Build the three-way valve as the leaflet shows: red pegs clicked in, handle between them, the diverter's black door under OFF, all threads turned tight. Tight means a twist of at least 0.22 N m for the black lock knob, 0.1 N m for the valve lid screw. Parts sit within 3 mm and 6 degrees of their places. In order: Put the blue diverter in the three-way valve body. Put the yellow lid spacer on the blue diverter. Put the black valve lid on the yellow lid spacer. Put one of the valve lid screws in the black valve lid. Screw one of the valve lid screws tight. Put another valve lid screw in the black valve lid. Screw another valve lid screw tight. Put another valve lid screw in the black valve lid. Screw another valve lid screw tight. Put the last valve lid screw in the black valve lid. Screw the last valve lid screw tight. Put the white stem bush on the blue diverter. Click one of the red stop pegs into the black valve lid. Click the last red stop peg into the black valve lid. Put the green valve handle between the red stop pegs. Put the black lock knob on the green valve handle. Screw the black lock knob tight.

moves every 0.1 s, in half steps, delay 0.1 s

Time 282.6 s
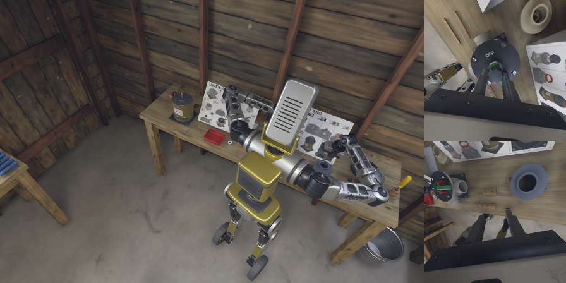C548 R662787486465589528591540487045e693752400 L604799532500600500592500538030e536729551

R419510574541442512500
R419510572545446510500
R421512573547448509500
R421512573551450508500
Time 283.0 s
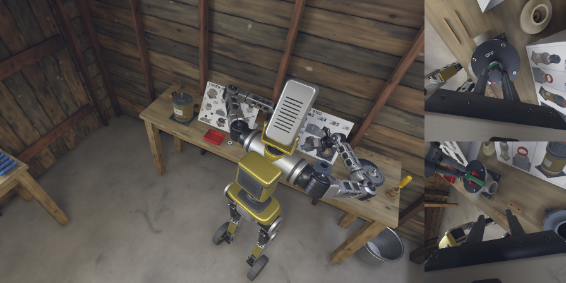C548 R645790502445575536582542538045e688762412 L604799532500600500592500538030e536729551

R419514572554452506500
R422518571556456504500
R424524567558460505500
R434530559556464504500
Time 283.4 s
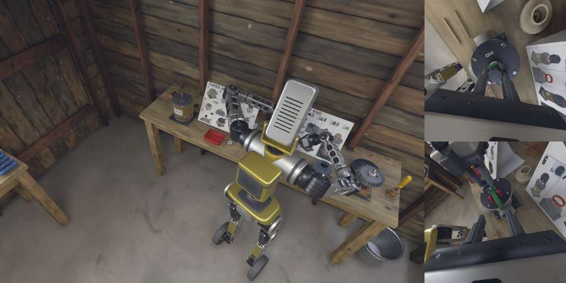C548 R627793517428556541561521577045e678773424 L604799532500600500592500538030e536729551

R448538549550472503500
R470546529534484502500
R488548510516492501500
R500540502
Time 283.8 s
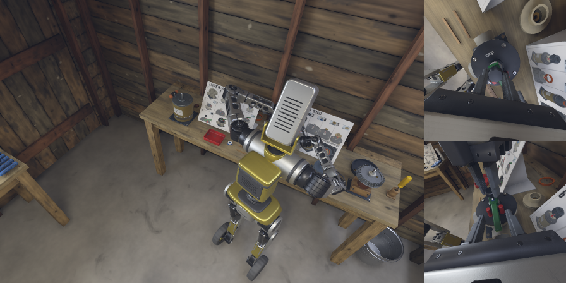C548 R620803524421544543548501588045e669781429 L604799532500600500592500538030e536729551

R500530500
R500516500
hold
R500502498
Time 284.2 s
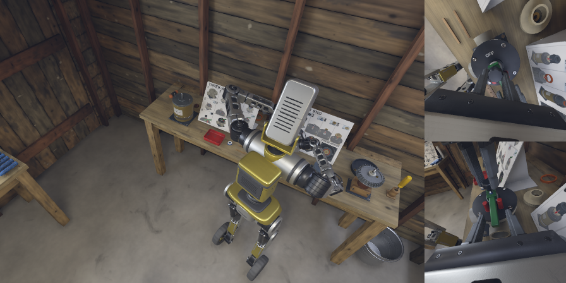C548 R620807524421543543548500588045e667782429 L604799532500600500592500538030e536729551

hold
hold
hold
R502500502500500500471 L500504498498500500500
R503500505 L503506496
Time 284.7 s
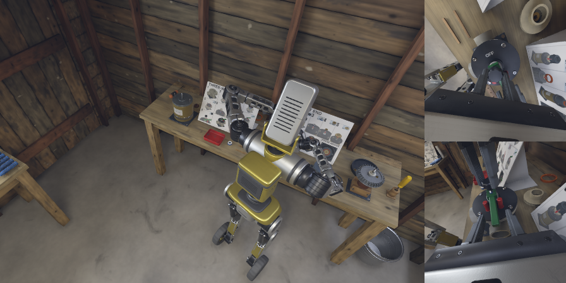C548 R620807524421544543548500588043e667782429 L604799532500600500592500538030e536730551

R501498504 L502508498
L500508498
hold
hold
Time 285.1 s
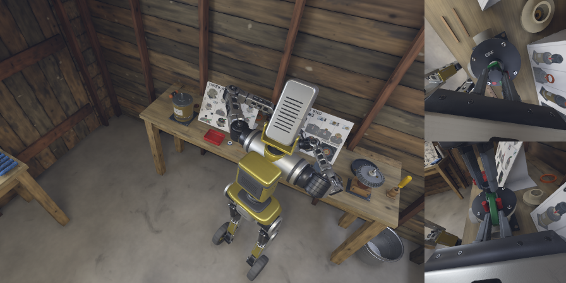C548 R620807525421544543548500588017e667782429 L604801532500600500592500538030e536730551

hold
R500500500 L500502500500548500500
L500502500500594500500e500496500
L500502500500612500500
R500500500 L500502500500614500500
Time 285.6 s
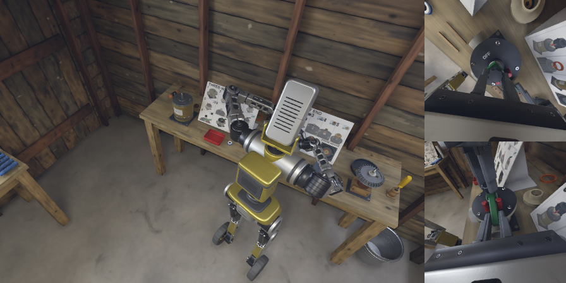C548 R620807525421544543548500588017e667782429 L604801532500600500600500495030e536730551

L502502500500614500500e504492501
L502502498498614500500
L502502498498614498500
L502502498498614498500
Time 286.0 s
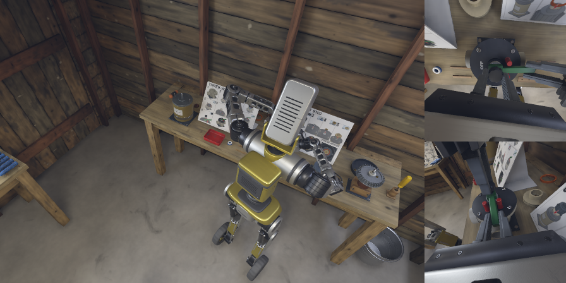C548 R620807525421544543548500588017e667782429 L604801532499600500562501421030e537729551

L502502498498614498500
L502502498498614498500e502498498
L503502496498614500500
L503502496498614500500
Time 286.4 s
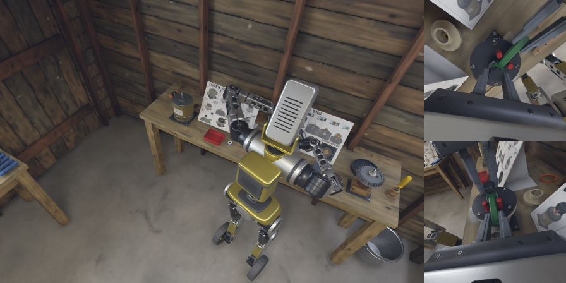C548 R620807525421544543548500588017e667783429 L604801532499600500481500402030e537729551

L503502496498614498500e500494500
L503502494498614498500
L503502494498614500500
L503502494498614500500
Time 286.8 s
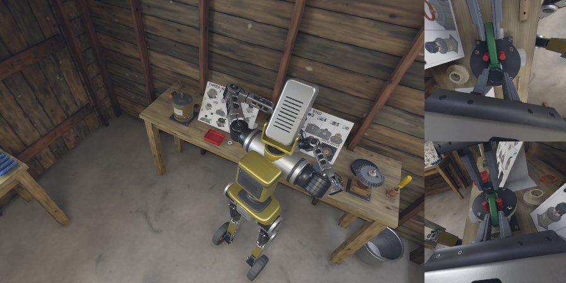C548 R620807525421544543548500588017e667782429 L604801533500600502414500449030e537728551

L501502494496614499500
L501502494496614499500e498494500
L499502494498612500500
L499502494498612500500
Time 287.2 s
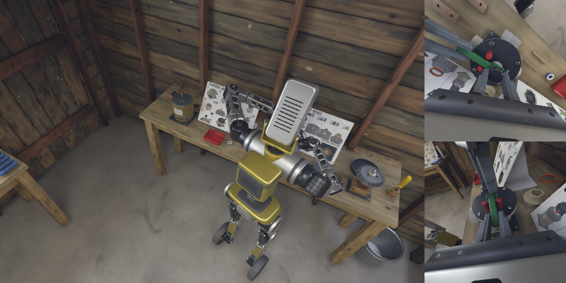C548 R620807525421544543548500588017e667782429 L604801533501600501405500531030e537727551

L499502494498614502500
L499502496498614502500
L497502495498614500500e496498499
L497502495498606500500
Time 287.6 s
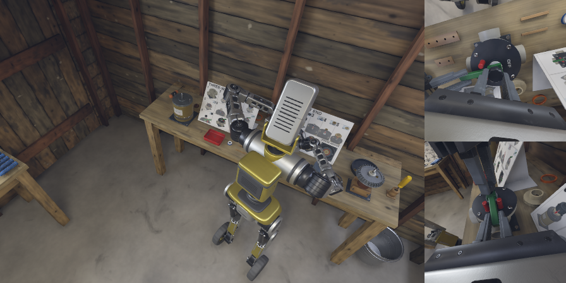C548 R620807525421544543548500588017e667782429 L605801532501600501461500592030e537727551

L496502497500566502500
L498502498500524502500
hold
hold
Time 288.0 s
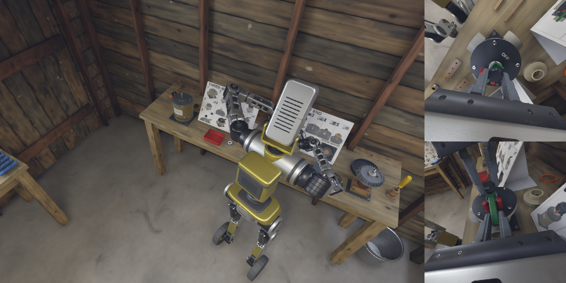C548 R620807525421544543548500588017e667782429 L605801532501600500501500600030e537727551

L496502497498498500510
hold
hold
L502500500
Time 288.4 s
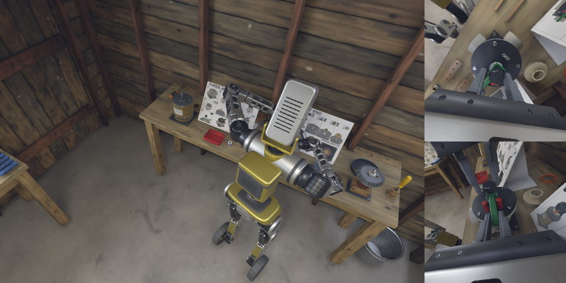C548 R620807525421544543548500588017e667782429 L604801532501600500500500600040e536728551

L502500500500494502500
L500500500500492500500
hold
L500500502500498500500
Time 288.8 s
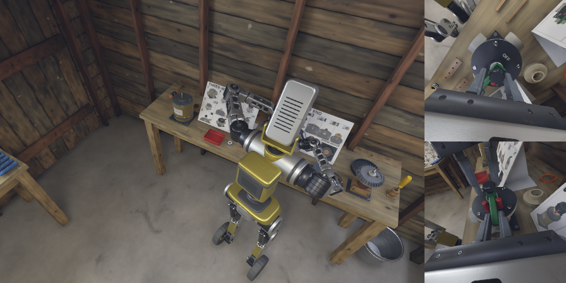C548 R620807525421544543548500588017e667782429 L604801532501600500497500600040e536728551

hold
L500500500
R500500500500500500504 L500500500
hold
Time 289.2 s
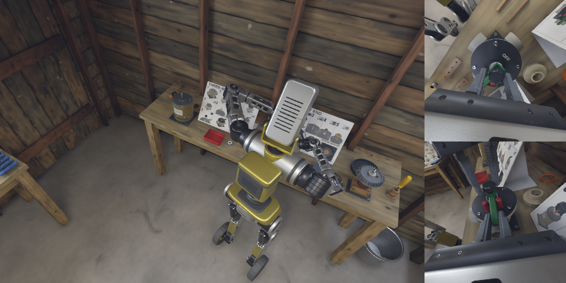C548 R620807525421544543548500588017e667782429 L604801532501600500496500600040e537728551

R502500502 L500500500500498500500
R501500504 L500500500500466500500
L500498500500420500500
L500498500500394500500
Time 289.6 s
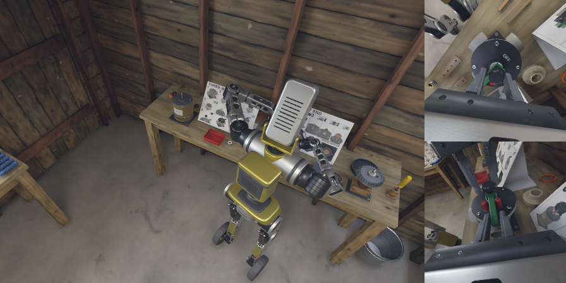C548 R620807525421544543548500588021e667782429 L604801532501600500478500598040e537728551

L500498500500388500500e500498500
L500500500500386500500
L500500500500386500500
L500500500500386500500
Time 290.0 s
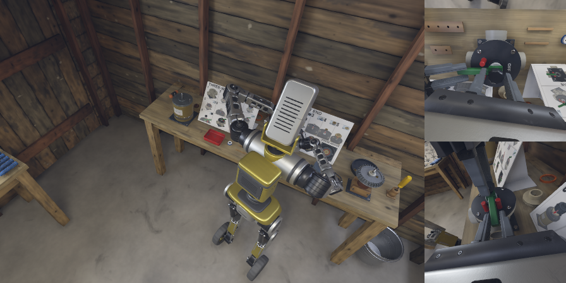C548 R620807525421544543548500588021e667782429 L604801532501600501412500548040e537728551

L500500500500386500500e502496500
L500500500500386500500
L500500500500386498500
L500502502500386498500
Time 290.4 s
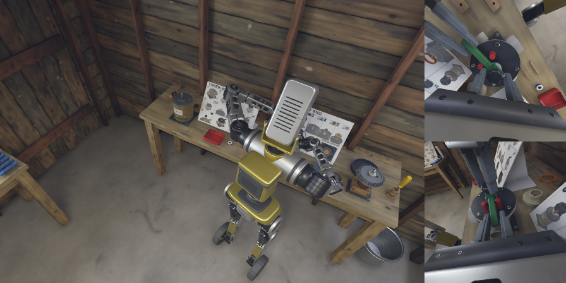C548 R620807525421544543548500588021e667781429 L604801532500600501406500465040e537729551

L500500502500388500500
L500498500500388500500e506498499
L500500498500386500500
L500500500500386500500
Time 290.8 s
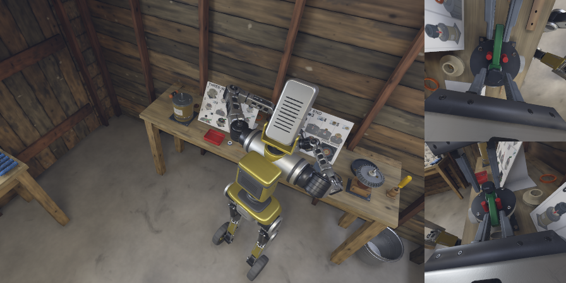C548 R620807525421544543548500588021e667782429 L604801532500600501464501407040e537729551

L500500500500386500500
L500500500500386500500e500498500
L500500500500386500500
L500500500500386500500
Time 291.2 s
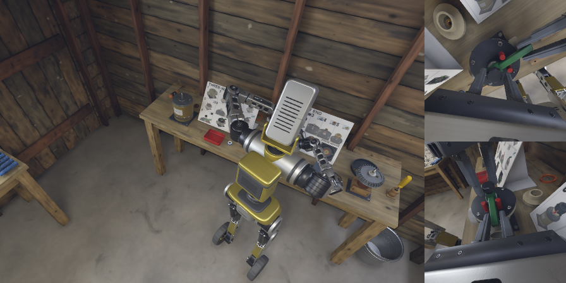C548 R620807525421544543548500588021e667782429 L604801532499600500547501412040e537730551

L500500500500386500500
L500500500500386500500e500500500
L500500500500386500500
L500502500500386500500
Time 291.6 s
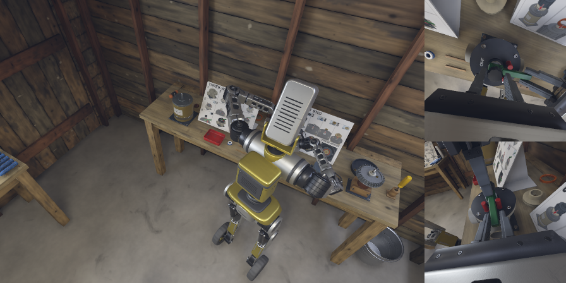C548 R620806525421544543548500588021e667781429 L604800532499600500598501478040e537730551

L500502500500388500500
L500500500500388500500e496500499
L500498500500388500460
L500498500500420500500
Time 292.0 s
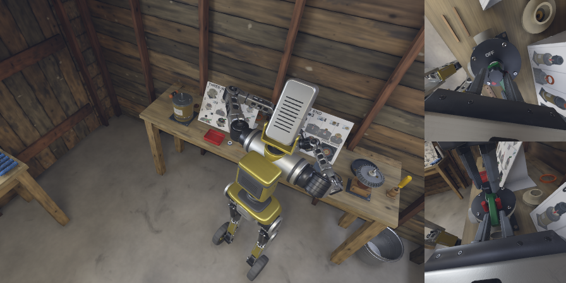C548 R620807525421544543548500588021e667781429 L604801532500600499581501559040e536731551

L500500500500466500500
hold
hold
L500500500500534500500
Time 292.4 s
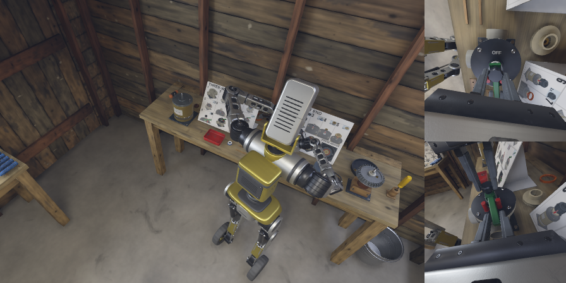C548 R620807525421544543548500588021e667781429 L604801532500600499564500577030e536731551

Re500502500 L500502500500580500500e504494501
L500502500500608500500
L500500500500614500500
L500502500500614500500
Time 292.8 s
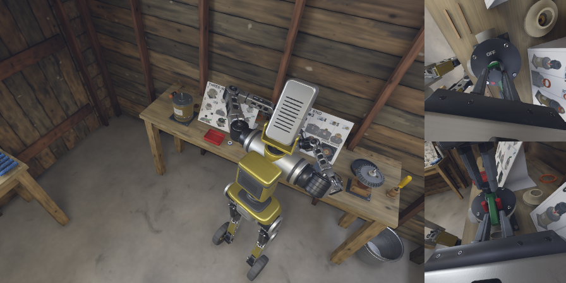C548 R620807525421544543548500588021e667782429 L604801532499600499596501527030e536731551

L500502500500614500500e502492500
L500502500500616498500
L500500500500616500500
L500500498500614500500
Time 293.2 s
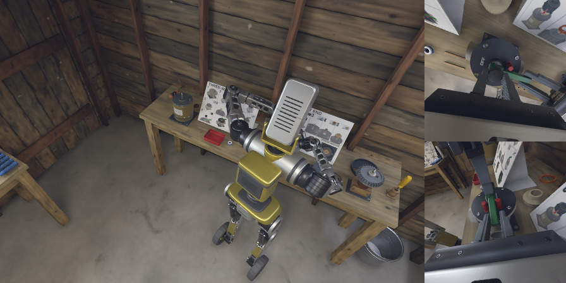C548 R620807525421544543548500588021e667781429 L604801532499600500583501445030e537730551

L502502498500614500500
L502502500500616498500e498492500
L502502500498616498500
L502502498498614500500
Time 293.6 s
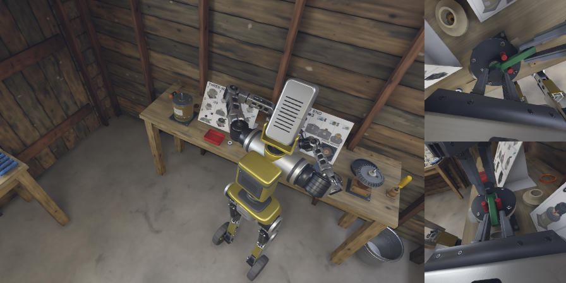C548 R620807525421544543548500588021e667782429 L604801532499600501502501400030e537729551

L502502498500614500500
L502502498498616500500
L502502498498616500500e498496500
L503502496498614500500
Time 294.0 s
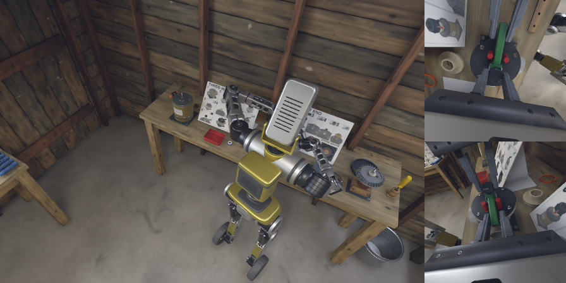C548 R620807525421544543548500588021e667782429 L604801533499600501433501426030e537729551

L501502496498614500500
L501502496498616500500
L501502496498616500500e498496500
L501502496498614500500
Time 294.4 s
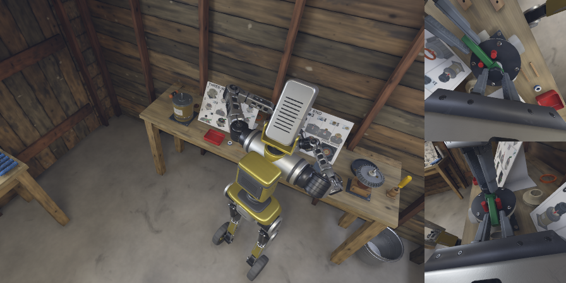C548 R620807525421544543548500588021e667782429 L604801533501600501400501503030e536728551

L501502496500614500500
L499502496500616500500e504496499
L499502496498616502500
L499502496500614502500
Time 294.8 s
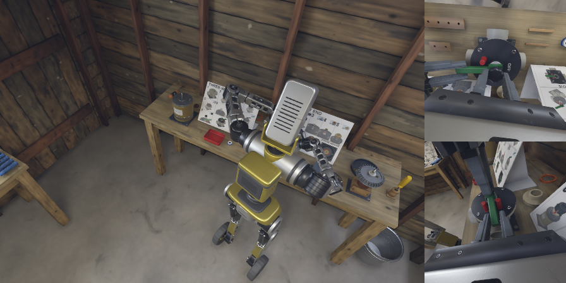C548 R620807525421544543548500588021e667782429 L604801532501600501437500578030e537728551

L498502498500612500500
L498502498498580500500
L498502498500536502500
hold
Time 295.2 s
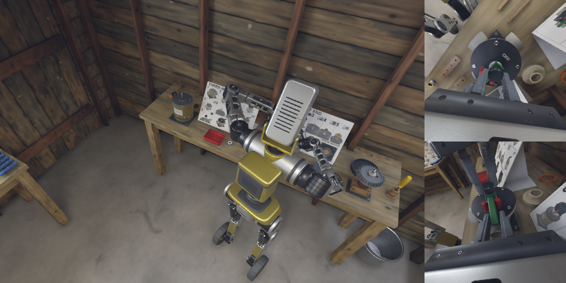C548 R620807525421544543548500588021e667782429 L604801532501600500499500600030e537728551

hold
L498502500498498500510
L498502500498498500509
L500500500500498500500
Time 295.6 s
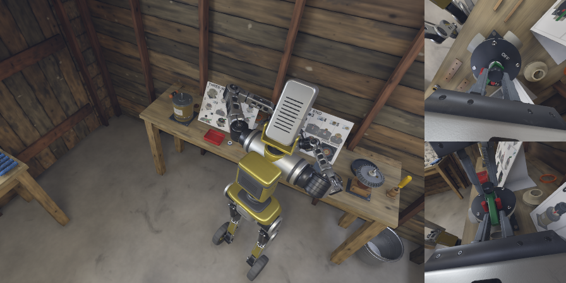C548 R620807525421544543548500588021e667782429 L604801532501600499501501600040e536728551

L500500500500466500500e504494499
L500500500500420500500
L500498500500392500500
L500498500500386500500
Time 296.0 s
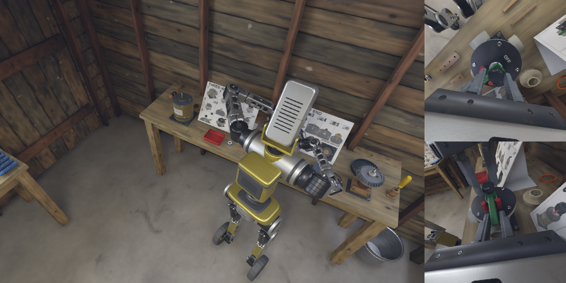C548 R620807525421544543548500588021e667782429 L604801532501600500463501593039e536728551

L500502500500386500500
L500502500500386500500e502498500
L500500500500384500500
L500498500500384500500
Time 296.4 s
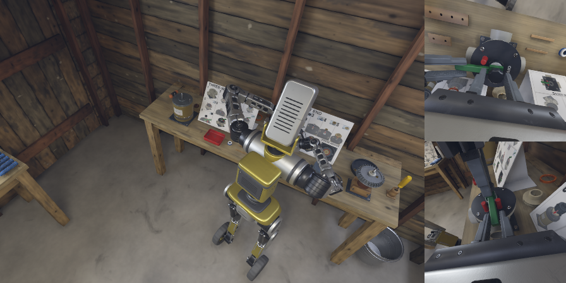C548 R620807525421544543548500588021e667782429 L604801532501600501405501532039e537728551

L500500500500386500500
L500500502500386500500e502498500
L500500500500386500500
L500500500500386500500
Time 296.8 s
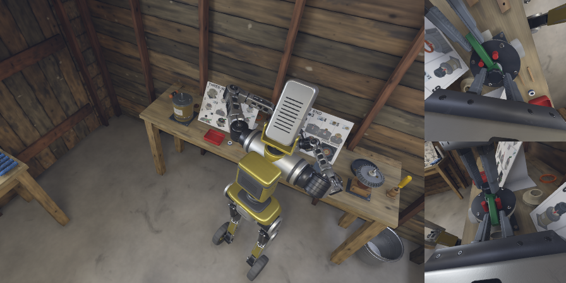C548 R620807525421544543548500588021e667781429 L604801532500600501414500449039e537729551

L500502500500384500500
L500500502500384498500e502500498
L500500500500386500500
L500498500500386500500
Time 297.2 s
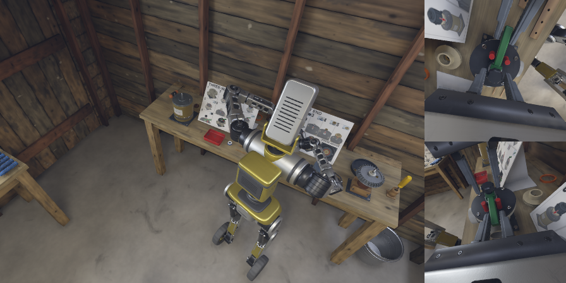C548 R620807525421544543548500588021e667782429 L604801532499600501483501401039e537729551

L500500500500386500500
L498500500500386500500e498500500
L500500500500386500500
L500500498500386500500
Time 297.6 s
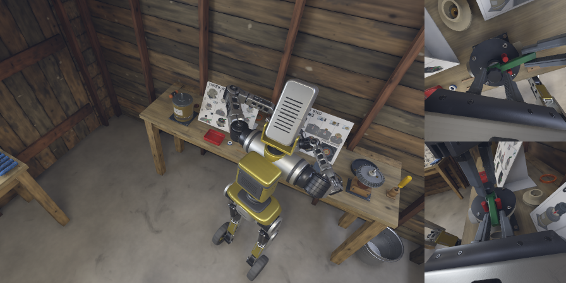C548 R620807525421544543548500588021e667782429 L604801532499600500564501423039e537730551

L500502500500384500500
L500500500500384500500e498500500
L500500500500386500500
L500500498500386500500
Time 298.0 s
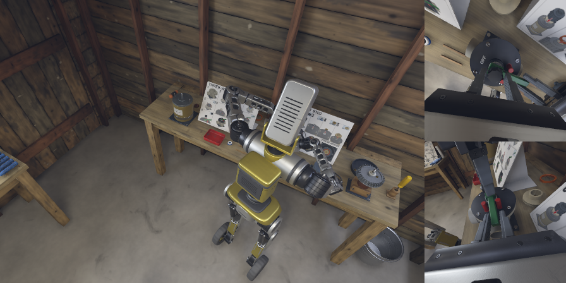C548 R620807525421544543548500588021e667782429 L604801532500600499600500498039e536731551

L500500500500386500500e500502500
L500500500500388500461
L500500500500420500500
L500502500500464500500
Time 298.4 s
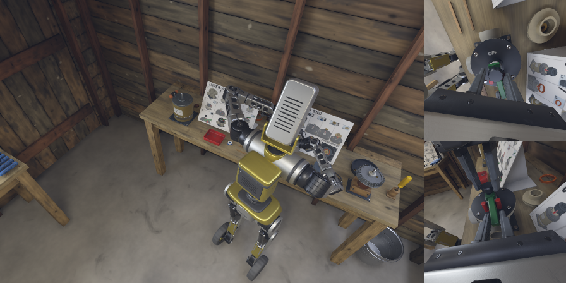C548 R620807525421544543548500588021e667782429 L604801532501600499569500572030e536731551

hold
L500500500500502500500
L500500500500536500500
L500500500500580500500e502494498
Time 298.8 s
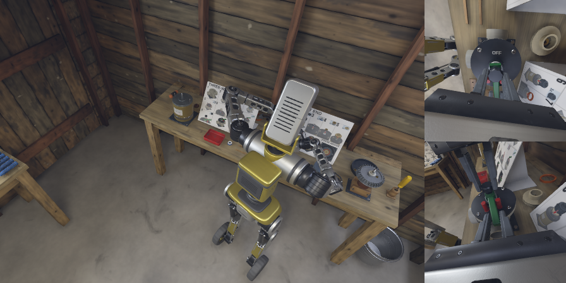C548 R620807525421544543548500588021e667782429 L604801532500600499566500575030e536732551

L500500500500608500500
L500500500500614500500
L500500500500614500500e502494500
L500500500500614500500
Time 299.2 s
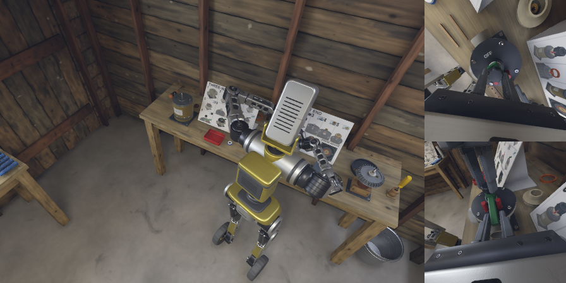C548 R620807525421544543548500588021e667782429 L604801532499600499600501507030e537731551

L500500500500616498500
L500500500500616498500
R500500500 L500500500500614500500e500496500
L502500500500614500500
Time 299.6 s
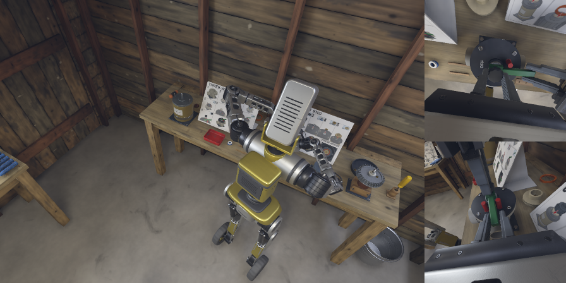C548 R620807525421544543548500588021e667782429 L604801532499600500570501428030e537730551

L502500500500616500500e502492500
L502500498498616500500
L502500498498614500500
L502500498498614498500
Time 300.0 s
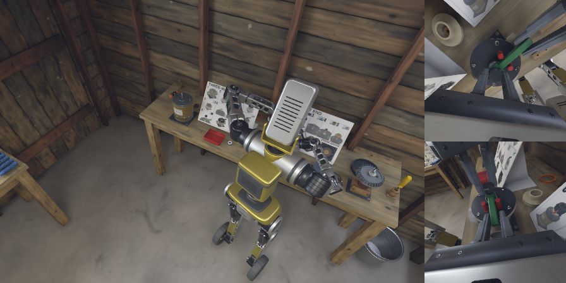C548 R620807525421544543548500588021e667781429 L604801532498600501491501400030e537729551

L502502498498614498500
L502500498498616500500e498494500
L501500496498616500500
L501500496498614500500
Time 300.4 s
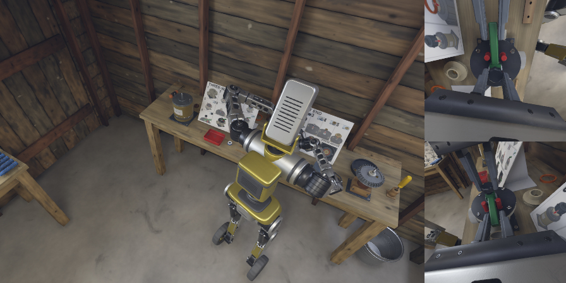C548 R620807525421544543548500588021e667782429 L604801533500600502418501442030e537729551

L501502496498614500500
L501502496498616500500e498496500
L501502496498616500500
L501502496498614500500
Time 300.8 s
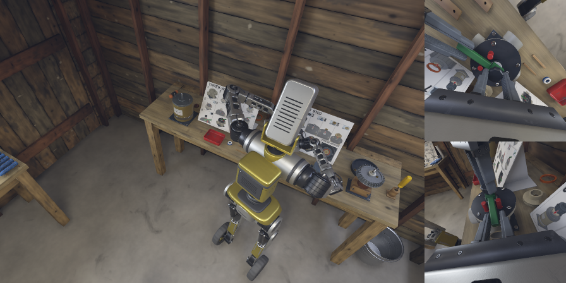C548 R620807525421544543548500588021e667782429 L604801533501600501403500524030e537728551

L499502496498614500500e498496500
L499500496498614500500
L499500496500616500500
L498502498500614502500
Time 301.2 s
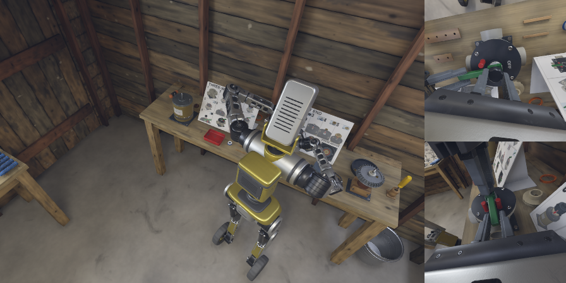C548 R620807525421544543548500588021e667782429 L604801532501600500455500589030e536728551

L498502498500580502500
L498500498500534500500
hold
hold
